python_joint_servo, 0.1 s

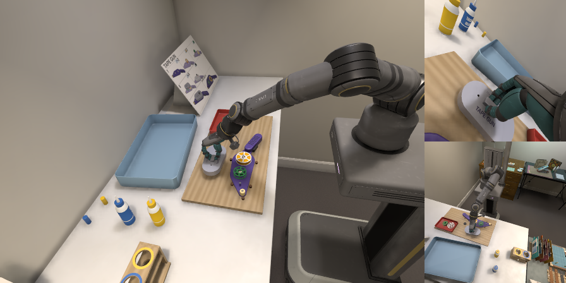R joints -47 58 -49 100 -79 -23 114, 577 77 67, 0 0 -100, 100 0 0, 9, tips 13 28 104, 18 49 105, 3 50 105. Torso joints 577. Base. Camera 372 649 662, 25 -72 -65, -96 -25 -9
arm.servo_j([-0.825, 1.005, -0.851, 1.745, -1.371, -0.405, 1.992])
arm.gripper.move(0.009)
arm.move_thumb(0.013, 0.028, 0.104)
arm.move_index(0.018, 0.049, 0.105)
arm.move_middle(0.003, 0.050, 0.105)
torso.move(0.577)
base.move(0.000, 0.000, 0.000)

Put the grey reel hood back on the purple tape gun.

arm.servo_j([-0.887, 0.908, -0.895, 1.839, -1.434, -0.404, 2.013])
arm.gripper.move(0.000)
arm.move_thumb(0.014, 0.040, 0.100)
arm.move_index(0.017, 0.041, 0.102)
arm.move_middle(0.004, 0.046, 0.104)
